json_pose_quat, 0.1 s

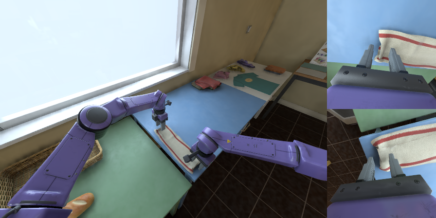R 428 -110 860, 3 4 -100, 69 73 5, 39. L 634 108 860, -4 -4 -100, -68 -73 5, 42. Base. Head 9 41. Camera 133 13 1452, 74 11 -66, 15 -99 0
{"right": {"position": [0.428, -0.110, 0.860], "rotation": [0.008, 0.369, 0.929, 0.024], "gripper": 0.039}, "left": {"position": [0.634, 0.108, 0.860], "rotation": [0.025, 0.929, -0.369, -0.011], "gripper": 0.042}, "base": [0.000, 0.000, 0.000], "head": [0.151, 0.721]}

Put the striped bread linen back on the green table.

{"right": {"position": [0.430, -0.110, 0.847], "rotation": [0.008, 0.368, 0.929, 0.025]}, "left": {"position": [0.633, 0.108, 0.845]}}
